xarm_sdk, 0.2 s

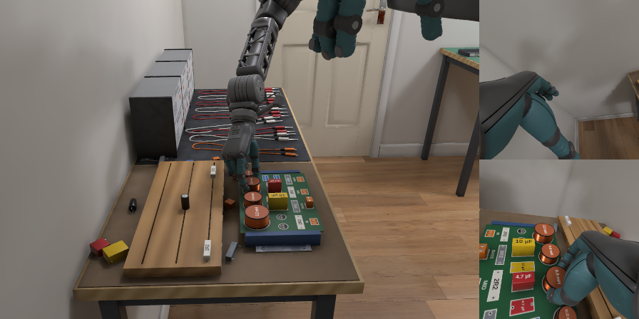R 339 -209 51, -15 23 -96, 81 58 1, 22, tips 15 21 124, 15 72 125, 7 45 63, -10 43 56. L 449 242 459, 0 0 -100, -100 0 0, 96, tips 15 12 123, 21 -106 124, 4 -106 125, -13 -107 122. Base. Camera 702 497 514, -38 -81 -45, -90 43 -1
right.set_servo_cartesian([339.3, -208.6, 51.2, 179.3, -16.1, 125.6])
right.set_gripper_position(199)
right.move_thumb(14.8, 20.7, 124.3)
right.move_index(14.9, 71.9, 125.2)
right.move_middle(6.6, 44.5, 62.8)
right.move_ring(-10.1, 42.6, 55.8)
left.set_servo_cartesian([448.7, 242.5, 459.3, 180.0, 0.0, -90.0])
left.set_gripper_position(850)
left.move_thumb(15.1, 12.0, 123.1)
left.move_index(21.1, -105.7, 124.2)
left.move_middle(4.0, -106.2, 125.3)
left.move_ring(-12.5, -106.9, 121.5)
base.move(0.0, 0.0, 0.0)

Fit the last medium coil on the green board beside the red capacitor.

right.set_servo_cartesian([339.3, -208.6, 48.2, 179.3, -16.1, 125.6])
right.set_gripper_position(63)
right.move_thumb(16.1, 35.2, 121.9)
right.move_index(16.4, 58.0, 122.2)
right.move_middle(6.6, 44.6, 62.7)
right.move_ring(-10.1, 42.1, 55.9)
base.move(0.1, 0.1, 0.0)
